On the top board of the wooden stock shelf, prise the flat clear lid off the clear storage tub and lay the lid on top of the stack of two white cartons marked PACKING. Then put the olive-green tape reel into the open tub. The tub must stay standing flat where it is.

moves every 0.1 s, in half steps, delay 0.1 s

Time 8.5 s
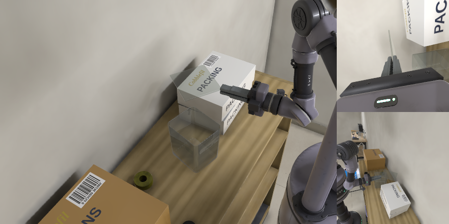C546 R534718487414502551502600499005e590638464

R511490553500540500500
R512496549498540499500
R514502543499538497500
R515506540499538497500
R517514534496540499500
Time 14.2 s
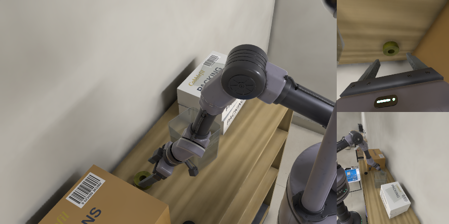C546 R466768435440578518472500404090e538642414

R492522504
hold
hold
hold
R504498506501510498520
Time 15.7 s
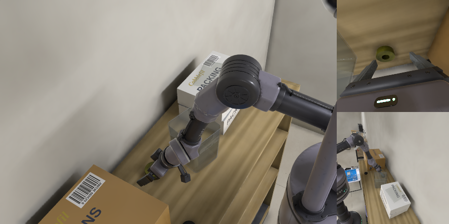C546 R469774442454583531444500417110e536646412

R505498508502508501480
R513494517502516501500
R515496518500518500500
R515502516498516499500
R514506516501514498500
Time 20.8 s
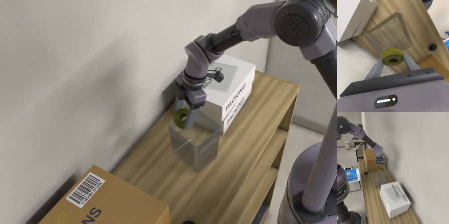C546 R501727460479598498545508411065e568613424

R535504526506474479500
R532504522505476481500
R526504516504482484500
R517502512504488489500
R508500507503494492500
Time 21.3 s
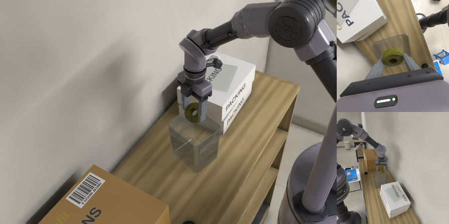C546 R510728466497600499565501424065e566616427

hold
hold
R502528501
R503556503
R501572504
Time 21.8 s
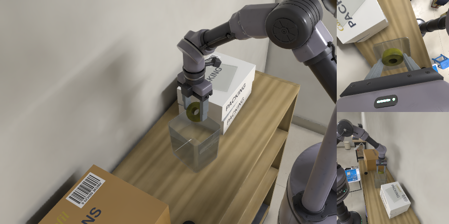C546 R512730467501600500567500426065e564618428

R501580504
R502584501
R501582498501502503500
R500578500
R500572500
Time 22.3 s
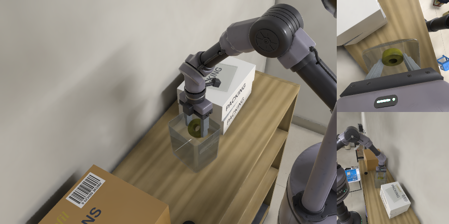C546 R512752468501600500567499426065e557628434

R499564502
R498556499
R500546500
R500538500
R500532500
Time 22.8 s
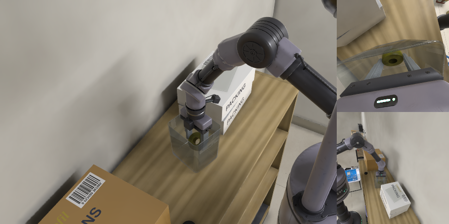C546 R512769468500600500567500426065e552639438

R500526500
R500520500
R500516500500500500521
R500510500
hold
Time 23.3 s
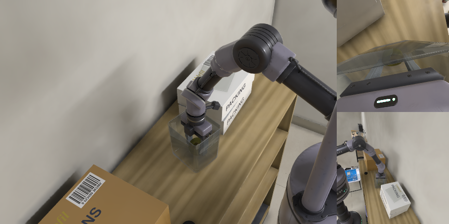C546 R512776468500600500567500426065e550644439

hold
hold
hold
R500478500
R500454500
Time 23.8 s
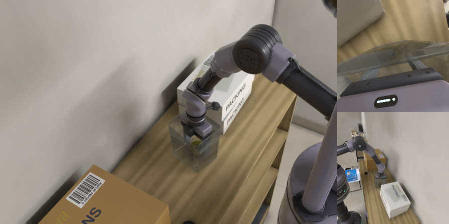C546 R512776468500600500567500426086e550644439

R500440500
R501434498
R500428500
R499424502
R500418500
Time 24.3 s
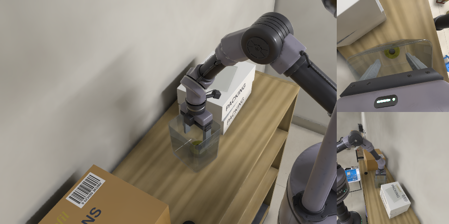C546 R512760468499600500567501426086e555632435

R501410498
R500402500
R500398500
R499398502503500503500
R497404501505500508524
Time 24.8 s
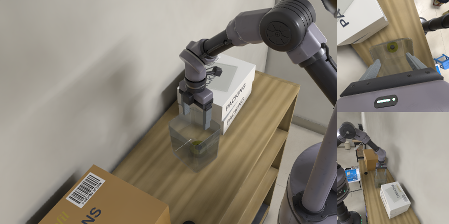C546 R512735468499600501567501426086e564619429

R497428503512500515500
R494454504516500521500
R494474504516500521500
R495486502513500517500
R497492503
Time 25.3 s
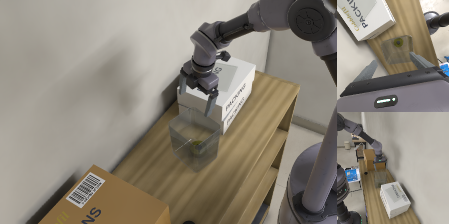C546 R511718468484598512565519427110e575607420

hold
R499500502500500500500
hold
hold
hold
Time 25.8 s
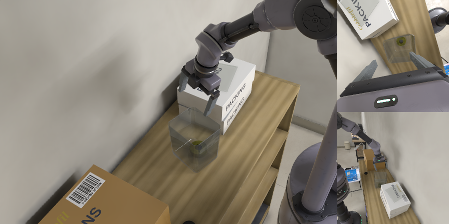C546 R510717469480597515564524427110e577606419

hold
hold
hold
hold
hold
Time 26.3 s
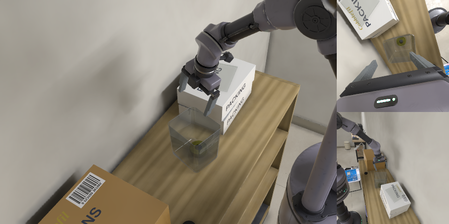C546 R510717469480597515564524427110e577606419

hold
hold
hold
hold
hold
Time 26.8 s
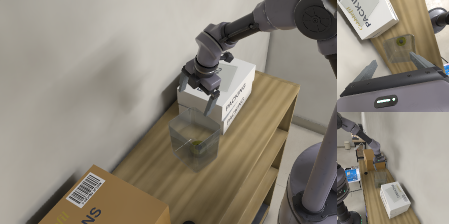C546 R510717469480597515564524427110e577606419

done
